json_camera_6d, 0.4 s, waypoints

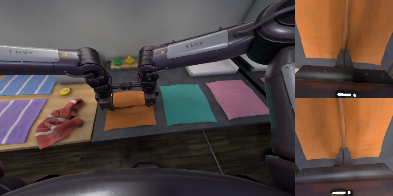R 6 32 581, 0 61 79, -14 -78 60, 2. L -185 52 565, 0 61 79, 14 78 -60, 2. Base. Head 0 52. Camera 493, 0 -61 -79
{"right": {"position": [0.006, 0.032, 0.581], "rotation": [-0.990, 0.110, -0.089, -0.141, -0.785, 0.604], "gripper": 0.002}, "left": {"position": [-0.185, 0.052, 0.565], "rotation": [0.991, -0.108, 0.085, 0.137, 0.785, -0.605], "gripper": 0.002}, "base": [0.000, 0.000, 0.000], "head": [0.001, 0.909]}

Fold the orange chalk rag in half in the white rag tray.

{"right": {"position": [0.007, 0.013, 0.556], "rotation": [-0.991, 0.105, -0.080, -0.132, -0.786, 0.604], "gripper": 0.000}, "left": {"position": [-0.185, 0.033, 0.539], "rotation": [0.990, -0.110, 0.088, 0.141, 0.787, -0.601], "gripper": 0.000}, "base": [0.001, 0.000, 0.000], "head": [-0.001, 0.908]}
